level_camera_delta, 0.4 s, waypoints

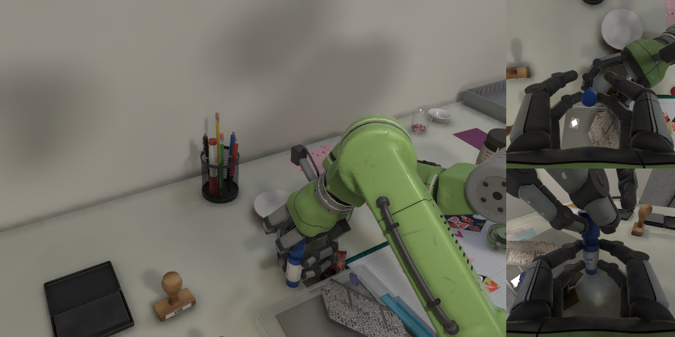R 92 524 491, -45 24 -86, -89 -1 46, 19, tips 18 -16 146, 18 18 146, -18 17 146, -18 -15 146. L 81 459 495, -25 87 43, 87 0 50, 37, tips 18 27 147, 18 -27 147, -18 -18 144, -18 16 144. Camera 566, 2 56 83, 100 -3 0

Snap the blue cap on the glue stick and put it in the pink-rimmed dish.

R500501500500500500485t500518492i500473487m500474488r500524488 L499497500500500500499t500500500i500500501m500514495r500487496
